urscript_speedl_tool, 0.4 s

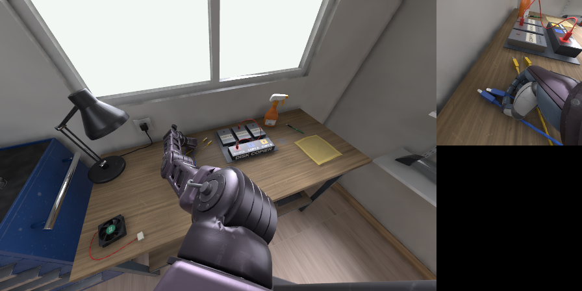R -164 635 622, -20 86 46, 98 13 17, 1, tips 14 25 91, 16 41 91, 6 37 62, -8 34 55, -18 33 50. Base. Head -75 46. Camera 634, 0 72 70, 100 0 0

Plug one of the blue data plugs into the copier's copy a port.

speedl(in_tool([0.000, 0.000, 0.000, 0.00, 0.00, 0.00]), a=5)
rq_move(255)
set_thumb([0.003, 0.016, -0.005])
set_index([0.005, -0.013, -0.007])
set_middle([0.000, 0.000, -0.012])
set_ring([0.000, -0.001, -0.010])
set_little([0.002, 0.000, -0.009])
set_base([0.000, 0.000, 0.000])
set_head([0.00, 0.00])
